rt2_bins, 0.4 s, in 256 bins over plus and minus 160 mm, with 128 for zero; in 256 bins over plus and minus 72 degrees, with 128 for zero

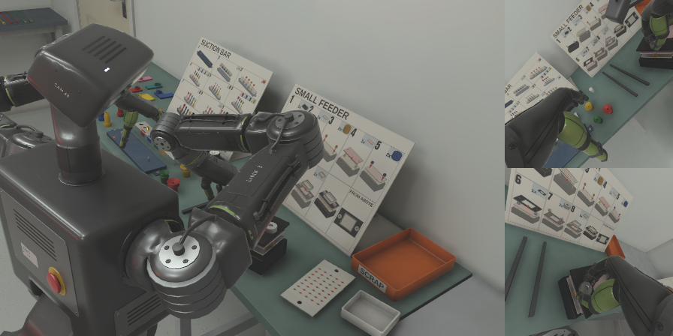R 383 51 906, 4 -3 -100, 74 -67 5, 20, tips 22 29 124, 23 64 125, 6 63 125, -10 40 61, -21 40 55. L 383 331 961, 1 0 -100, -91 42 0, 96, tips 15 12 123, 21 -106 124, 4 -106 125, -13 -107 122, -28 -104 102. Base. Camera -315 -624 1563, 66 56 -50, 67 -74 5

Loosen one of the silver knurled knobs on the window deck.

0 129 128 128 128 128 154 252 126 129 128 129 129 129 128 128 128 128 129 126 127 128 126 129 128 128 128 128 128 0 128 128 128 128 128 128 128 128 128 128 128 128 128 128 128 128 128 128
